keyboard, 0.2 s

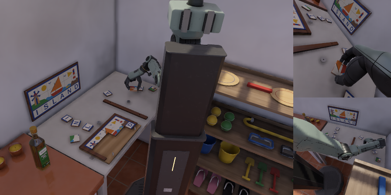R -21 1051 1563, 0 100 0, -100 0 -4, 51, tips 20 21 148, 30 91 150, 8 91 149, -14 51 68. Base. Camera 1145, 5 59 81, 100 -8 0

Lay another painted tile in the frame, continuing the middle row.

> r19 x15
